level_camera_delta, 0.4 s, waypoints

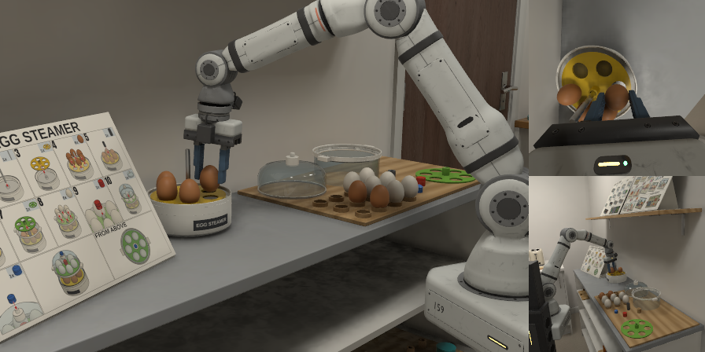R -112 359 1487, -8 100 3, 93 8 -36, 42. Base. Camera 477, 0 24 97, 100 0 0

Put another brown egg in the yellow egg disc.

R501521500500500500495 B500500500
